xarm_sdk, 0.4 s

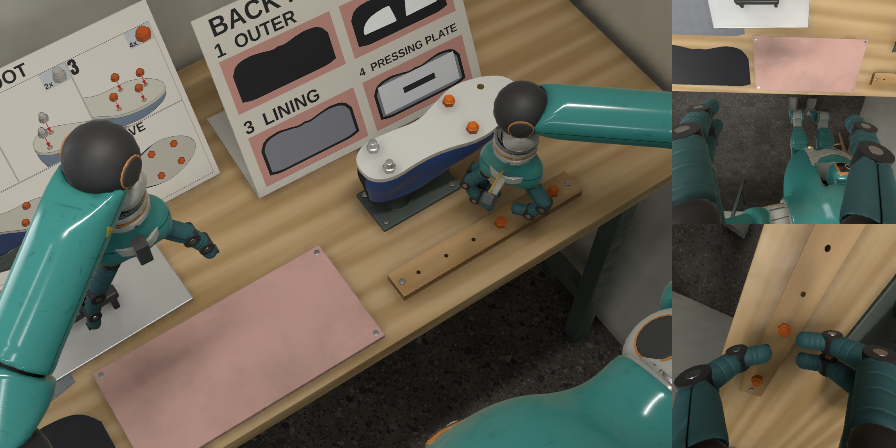R 459 -296 61, 0 0 -100, 86 51 0, 22, tips 0 -20 129, 12 19 131, -12 19 131. L 455 224 357, 0 0 -100, 0 -100 0, 126, tips 0 75 145, 12 -74 147, -12 -74 147. Base. Camera -151 303 1386, 46 -24 -85, -52 -86 -4
right.set_servo_cartesian([458.9, -296.5, 60.5, -179.9, -0.1, 120.8])
right.set_gripper_position(147)
right.move_thumb(0.0, -20.0, 129.0)
right.move_index(11.5, 19.1, 130.6)
right.move_middle(-11.5, 18.8, 131.0)
left.set_servo_cartesian([455.0, 223.6, 357.5, 179.9, -0.1, 0.0])
left.set_gripper_position(850)
left.move_thumb(0.0, 75.1, 145.4)
left.move_index(11.5, -74.1, 146.5)
left.move_middle(-11.5, -74.1, 146.5)
base.move(0.0, 0.0, 0.0)

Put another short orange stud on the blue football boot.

right.set_servo_cartesian([459.1, -296.3, 50.7, -179.9, -0.2, 121.3])
right.set_gripper_position(148)
right.move_thumb(0.0, -19.9, 129.0)
right.move_index(11.5, 18.8, 130.5)
right.move_middle(-11.5, 18.8, 131.4)
left.set_servo_cartesian([455.0, 223.6, 357.3, 179.9, -0.1, 0.0])
